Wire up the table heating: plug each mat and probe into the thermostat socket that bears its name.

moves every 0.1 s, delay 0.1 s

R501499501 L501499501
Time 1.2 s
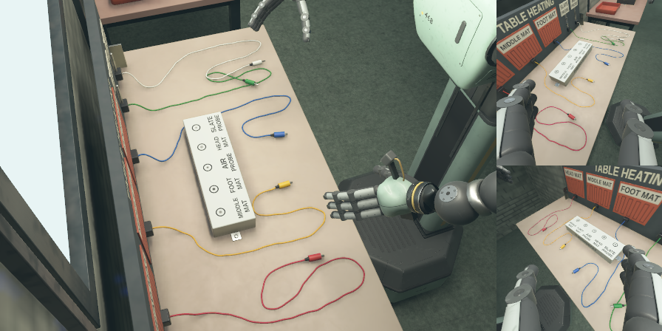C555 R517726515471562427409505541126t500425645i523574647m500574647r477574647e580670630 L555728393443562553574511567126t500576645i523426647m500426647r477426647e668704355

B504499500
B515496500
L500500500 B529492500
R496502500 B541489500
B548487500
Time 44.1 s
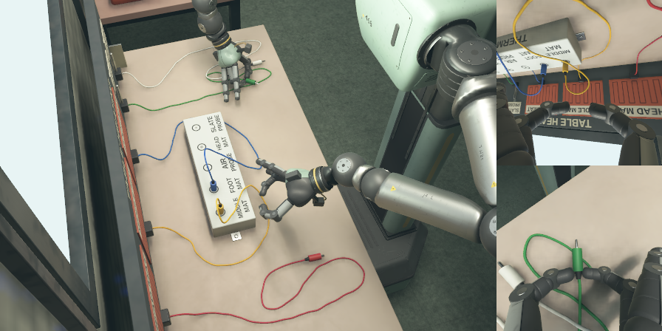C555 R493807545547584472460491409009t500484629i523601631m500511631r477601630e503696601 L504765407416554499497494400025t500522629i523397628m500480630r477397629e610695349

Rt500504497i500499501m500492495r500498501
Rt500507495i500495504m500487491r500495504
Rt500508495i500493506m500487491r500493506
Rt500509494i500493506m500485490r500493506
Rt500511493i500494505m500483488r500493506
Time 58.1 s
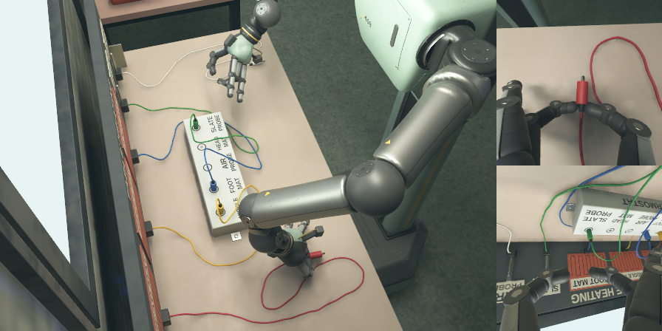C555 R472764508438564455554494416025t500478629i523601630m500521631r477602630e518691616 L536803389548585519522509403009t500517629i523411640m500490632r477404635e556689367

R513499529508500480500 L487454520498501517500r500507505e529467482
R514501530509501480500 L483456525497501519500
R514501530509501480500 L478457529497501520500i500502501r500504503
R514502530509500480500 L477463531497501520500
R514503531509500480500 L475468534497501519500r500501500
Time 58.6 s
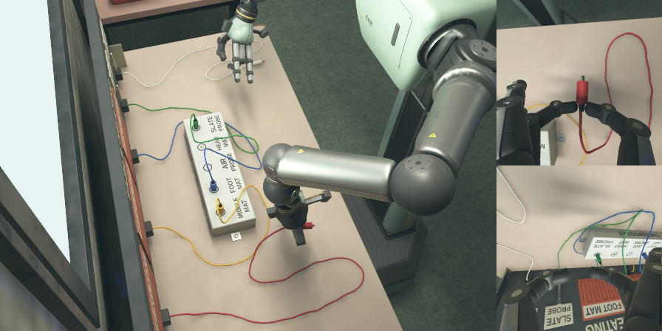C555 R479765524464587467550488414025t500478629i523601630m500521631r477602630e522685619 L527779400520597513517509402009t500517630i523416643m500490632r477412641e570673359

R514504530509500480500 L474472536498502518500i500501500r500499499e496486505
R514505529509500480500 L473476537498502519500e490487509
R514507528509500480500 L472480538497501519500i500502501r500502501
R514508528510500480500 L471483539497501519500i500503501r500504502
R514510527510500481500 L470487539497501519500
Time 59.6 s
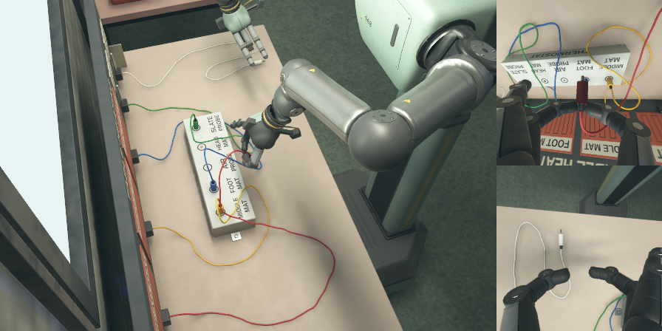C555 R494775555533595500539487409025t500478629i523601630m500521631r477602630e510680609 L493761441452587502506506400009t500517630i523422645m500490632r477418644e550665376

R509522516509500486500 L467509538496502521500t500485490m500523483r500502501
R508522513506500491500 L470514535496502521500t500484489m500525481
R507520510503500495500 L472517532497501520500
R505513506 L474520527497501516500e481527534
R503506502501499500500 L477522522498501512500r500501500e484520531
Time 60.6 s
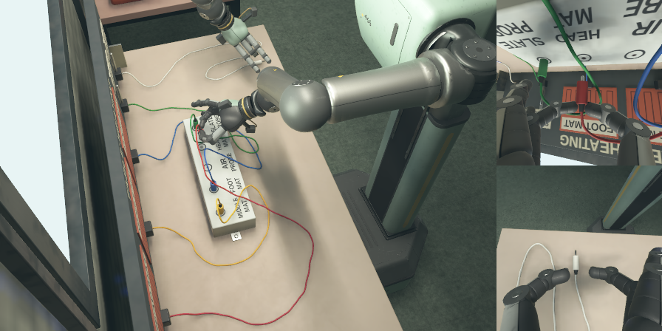C555 R498789564553583513537491408025t500478629i523601630m500521631r477602630e499683597 L463778471416554498502500400009t500517630i523422645m500490632r477422645e526685411

L499504501t500489493i500502501m500517488r500503501
Lt500492495m500513492
Lt500491495m500514491r500501500
Li500500499
Li500499499
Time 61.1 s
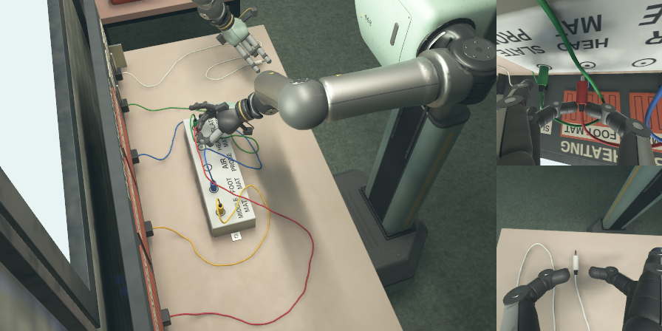C555 R498789564553583513537491408025t500478629i523601630m500521631r477602630e499683597 L462781472416554499501500400009t500517630i523424646m500490632r477424646e525686413

hold
L501499499
R502499500 L501499498
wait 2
Li500498500r500498499
Li500488494r500487493
Li500486492r500486492
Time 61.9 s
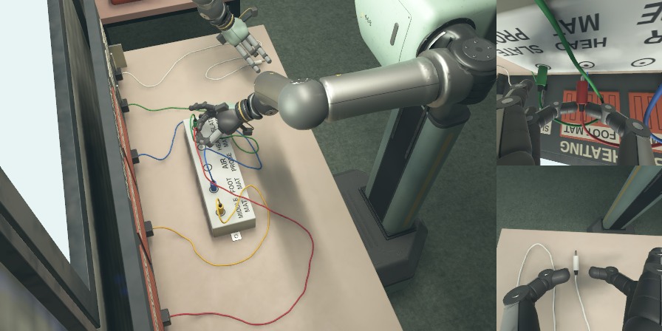C555 R498789564553583513537491408025t500478629i523601630m500521631r477602630e499683597 L462781472416554499501500400009t500517630i523423645m500490632r477424645e526686413

Li500486492r500486492
Li500487491r500486491
Li500487490r500489492
Li500490492r500490493
Lr500493494
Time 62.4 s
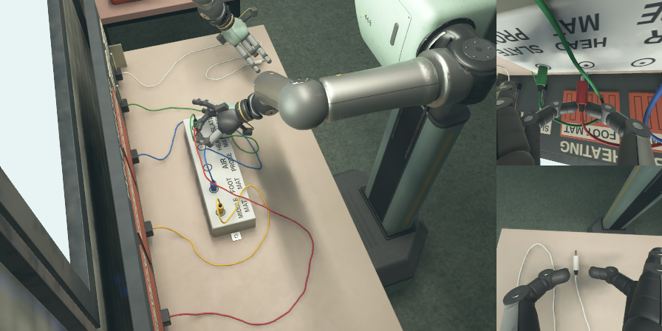C555 R498789564553583513537491408025t500478629i523601630m500521631r477602630e499683597 L462781472416554499501500400009t500517630i523405635m500490632r477405635e526686413

hold
hold
L503501498
L504504497
L505507497
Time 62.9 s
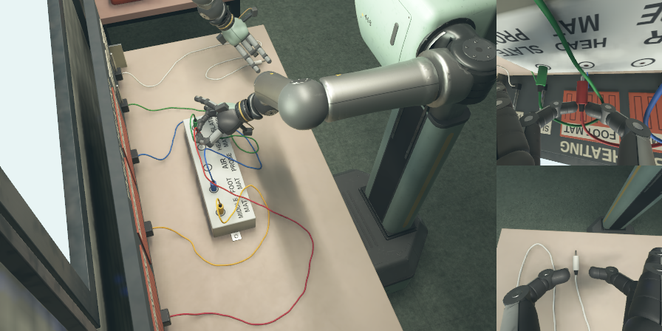C555 R498789564553583513537491408025t500478629i523601630m500521631r477602630e499683597 L462781471416554499501500400009t500517630i523396628m500490632r477396628e526686413

L505508498
L503507498
L502506499
hold
hold
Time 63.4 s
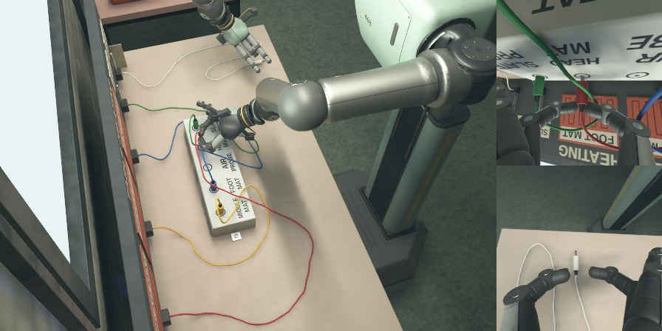C555 R498789564553583513537491408025t500478629i523601630m500521631r477602630e499683597 L463785470416554499501500400009t500517630i523396628m500490632r477396628e525688413

hold
hold
hold
L501503499
L502505500
L503508500
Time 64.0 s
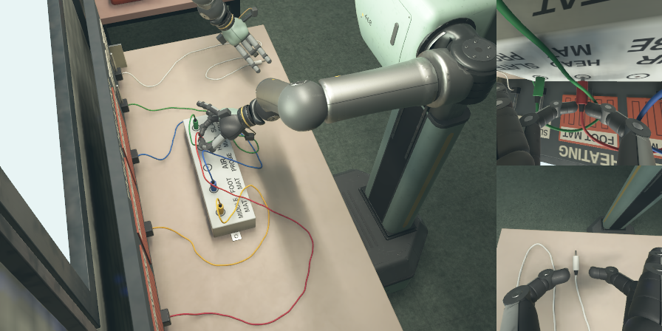C555 R498789564553584513537491408025t500478629i523601630m500521631r477602630e499683597 L463785470416554499501500400009t500517630i523396628m500490632r477396628e525688413

L503510499
R501499499 L502509499i500499499
L502508500
hold
hold
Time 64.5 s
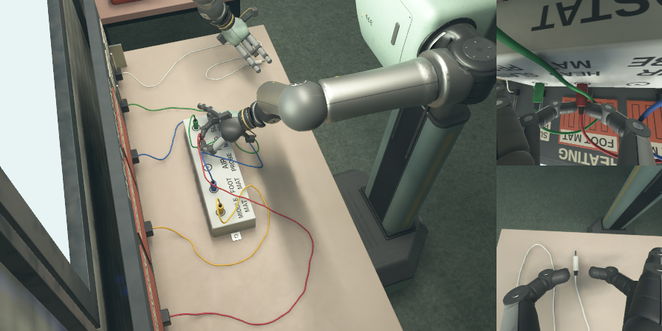C555 R499789564553584513537491408025t500478629i523601630m500521631r477602630e499683597 L463788471416554498502500400009t500517629i523396628m500490632r477396628e525690414

hold
L502507499
L503509499
L503510500
L503511500
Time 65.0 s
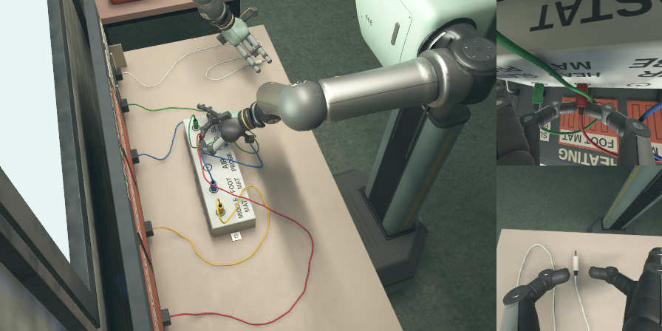C555 R499789564553584513537491408025t500478629i523601630m500521631r477602630e499683597 L463788470416554498502500400009t500517629i523396628m500490632r477396628e525690415

hold
hold
hold
L504504500
L503500500e499497503
L503498500e498496503
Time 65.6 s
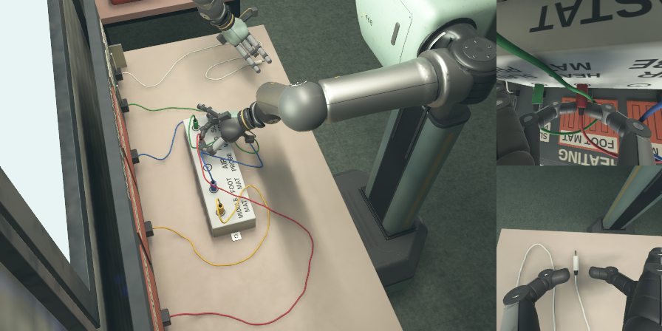C555 R498789564553584513537491408025t500478629i523601630m500521631r477602630e499683596 L463788471416554498502499400010t500517629i523396628m500490631r477396628e525690414

Le500499502
hold
L502499500
hold
hold
R501502500 Lt500499499i500501501m500495498r500501501
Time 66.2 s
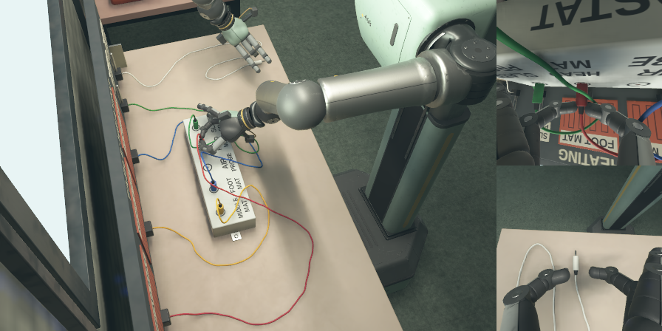C555 R498789564553584513537491408025t500478629i523601630m500521631r477602630e500683597 L463788471416554499501500400009t500517629i523396628m500490632r477396628e525689415

R501507500 Lt500502499m500490498
R501518500500501500500 Lt500506501m500486498
R501529501501502500500 Lt500507500
R501532501501502501500 L505497499m500496501
R501530501500502501500 L510493499t500502499m500501501
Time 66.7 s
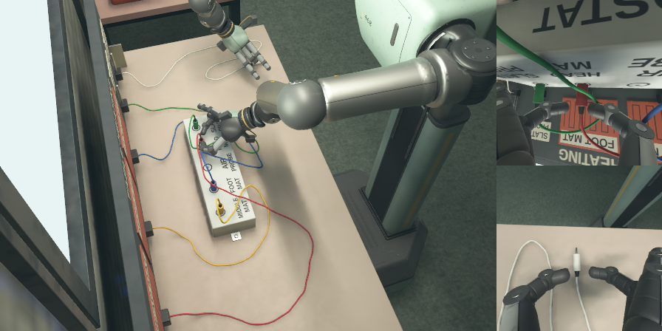C555 R498798565554583513535492407025t500478629i523601630m500521631r477602630e498687595 L464788471416554499501500400027t500522629i523397629m500477630r477397629e525689415

R501523500 L517486498
R501516500 L525481496t500499500
R502508499 L532475490
R501504499e497500495 L536471484e512507466
Rr500501499 L533472483500500500500
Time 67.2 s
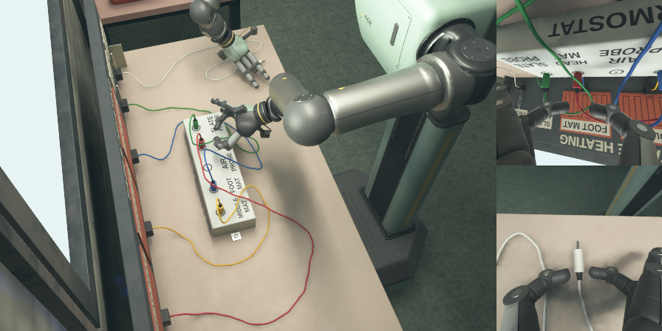C555 R498807565554583512534492406025t500478628i523601630m500521631r477602630e496693591 L474780469416554499501500400026t500523629i523397629m500479631r477397629e528690406

Rt500499502 L530475484
Rt500499503r500501499 L525479487
L518485491e522558482
L512490495500500500500e532566485
Rt500498504 L507494495499499500500e533560487
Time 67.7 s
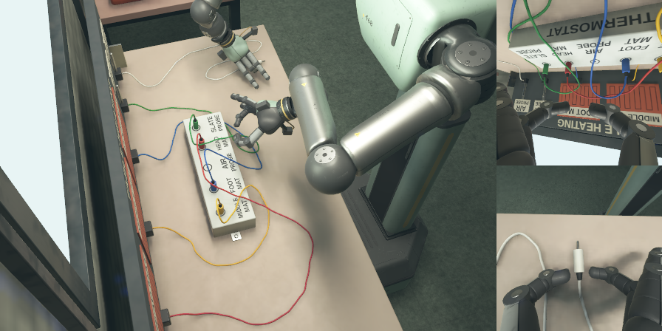C555 R498807565553584512534492406025t500479627i523601630m500521631r477603629e496692591 L489767462416554500500500400025t500522629i523397629m500479631r477397629e539708390

Le520532493
L502499499e503507498
Le498500500
Rt500497504 Le498499500
Rr500500499 Le499499498
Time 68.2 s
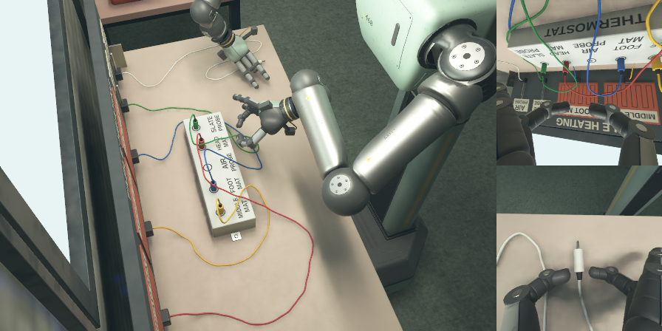C555 R498807565553584512534492406024t500479628i523601630m500521631r477602629e496692591 L490766460416554499501500400025t500522629i523397629m500479631r477397629e548724387

L501499500e498499499
Rt500501502i500501499m500496500 Le497499500
Rt500504501m500494500r500501499
hold
Rm500494500
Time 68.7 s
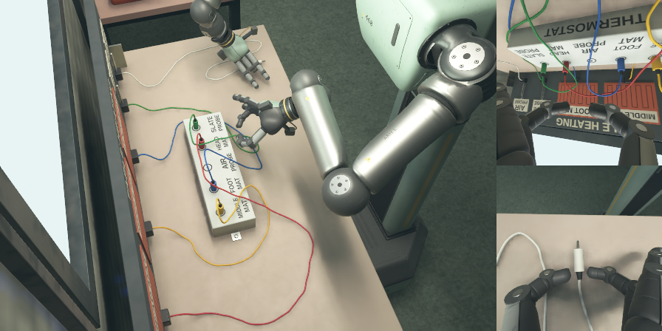C555 R498807565553584512534492406021t500479628i523601631m500518631r477601630e496692591 L490766460416554499501500400025t500522629i523397629m500479631r477397629e548724387

Rt500502501m500494499
Rt500502501m500494499
Rt500502501m500494499
Rt500503502m500495500
Rt500500501m500497498
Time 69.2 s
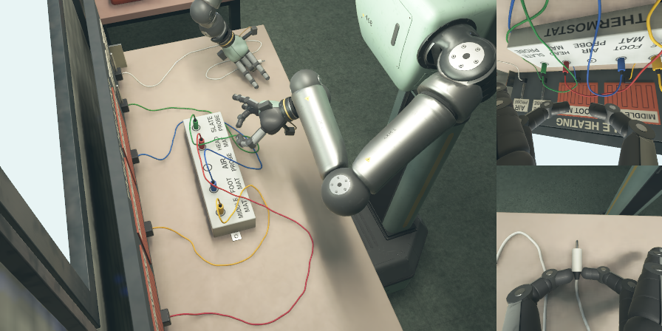C555 R498807565553584512534492406009t500483627i523601631m500510631r477602630e496692591 L490766460416554499501500400025t500522629i523397629m500479631r477397629e548724387

Rt500506497i500499501m500489492r500498502
Rt500511494i500496503m500481486r500495504
Rt500513493i500493506m500479485r500492507
Rt500514494i500493505m500478485r500492506 Le500497495
Rt500514493i500494505r500494505 Le503496491
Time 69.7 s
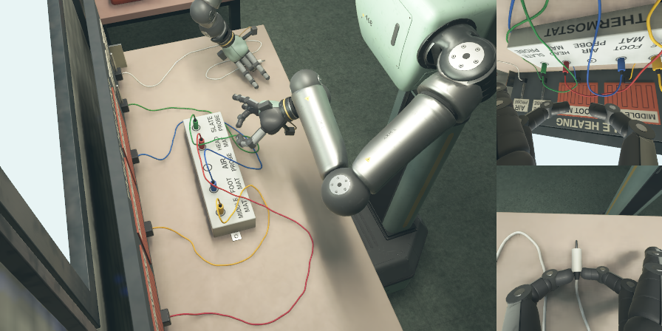C555 R498807565553584512534491406008t500483627i523596635m500509630r477602630e496692591 L490766460416554499501500400025t500522629i523397629m500479631r477397629e548724387

Ri500493505m500478484r500494505 Le506495487
Ri500493504r500494505 Le506494486
Ri500496503 Le505493487
Ri500497502 Le504491487
Ri500496502 L501499500e504490489
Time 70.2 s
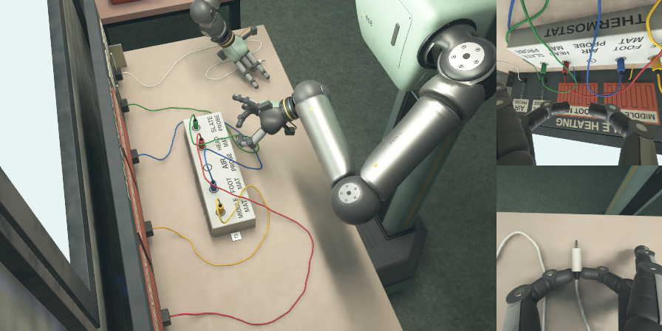C555 R498807565553584511534491406008t500483627i523587641m500509631r477601631e496692591 L490766460416554498502500400025t500522629i523397629m500479631r477397629e552723381

Ri500499500 Le503490490
Ri500499500 Le503491491
Ri500498501 Le503491491
Ri500496502
Le501492494
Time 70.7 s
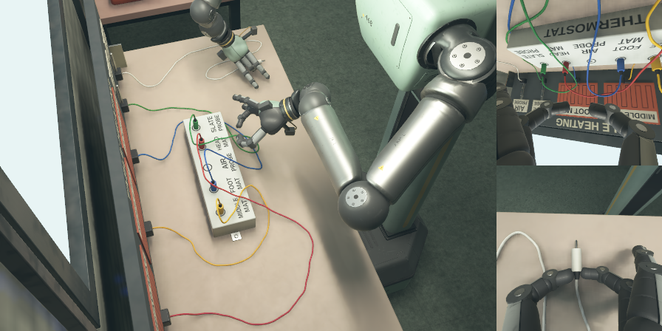C555 R498807565553584511534491406008t500483627i523584642m500509631r477601631e496692591 L490766460416554498502499400025t500522629i523397629m500479631r477397629e555720376

hold
Ri500497501
Le500494495
hold
Ri500498501
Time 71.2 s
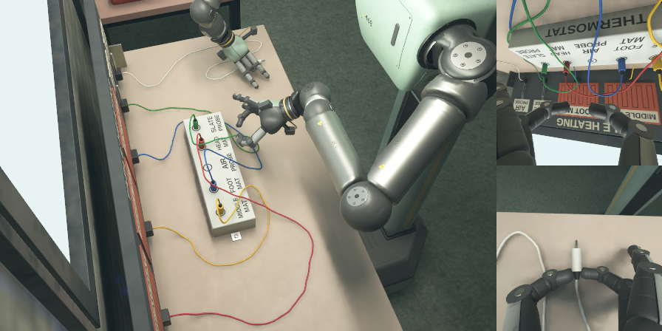C555 R498807565553584511534491406008t500483627i523579644m500509631r477601631e496692591 L490766461416555499501499400025t500522629i523397629m500479631r477397629e556718375

L500498499
R502501500 L501498498
R502498499 L503496495500500499500
R502494499 L504494490501500498500
R502489499501500501500r500494505 L506493485501500497500
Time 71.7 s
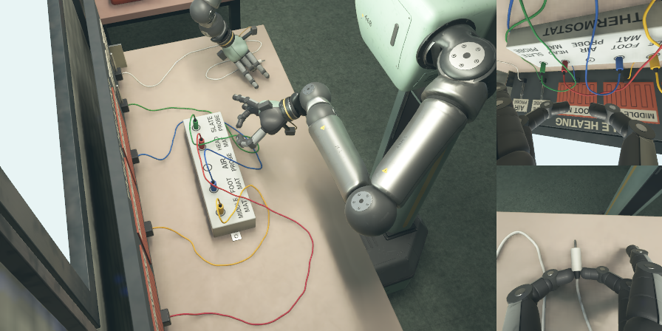C555 R498807565553584511534491406008t500484628i523578645m500509631r477600632e496692591 L490765459417556499501500400025t500522629i523397629m500479631r477397629e559720373

R502485498500500502500r500494505 L506491484500500497500
R501484497t500510494i500499500m500482488r500493505 L507491484500500497500e549551510
R500483496499500503500t500507497i500497501m500488493r500493505 L506491484500499498500e547548520
R499482494498500505500t500506497i500499500m500489493 L504491483500499498500e546548531
R500482493498500505500r500496503 L504491482500499497500e544546541
